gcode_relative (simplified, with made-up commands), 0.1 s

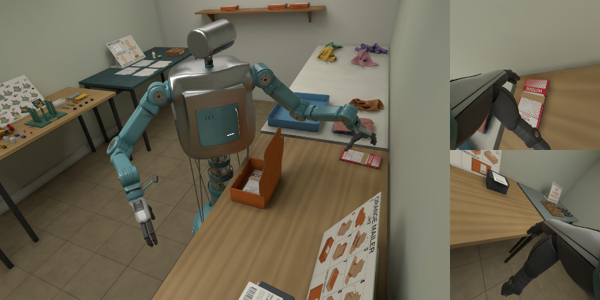R 508 -360 862, 5 16 -99, 100 0 5, 96, tips 16 -20 119, 21 113 120, 4 114 121. L 322 636 869, -2 -6 -100, 8 -100 6, 96, tips 15 32 111, 21 -125 111, 4 -126 112. Base. Camera 1309 -203 1686, -82 15 -55, 24 97 -9

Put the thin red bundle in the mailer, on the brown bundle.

T2 G91 G1 X-5.7 Y8.1 Z-5.3 A-0.1 B0.3 C6.7 S96.0
